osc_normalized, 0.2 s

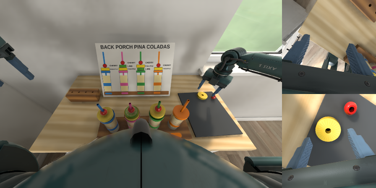R 475 -381 64, -1 0 -100, -71 -70 1, 69. L 339 412 269, -1 0 -100, 42 -91 0, 71. Base. Head 0 50. Camera 106 0 470, 64 0 -77, 0 -100 0

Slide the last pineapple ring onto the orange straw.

[0.000, 0.006, -0.064, 0.000, 0.000, 0.000, -0.25, 0.000, 0.000, 0.000, 0.000, 0.000, 0.000, -0.30, 0.000, 0.000, 0.000, 0.000, 0.000]
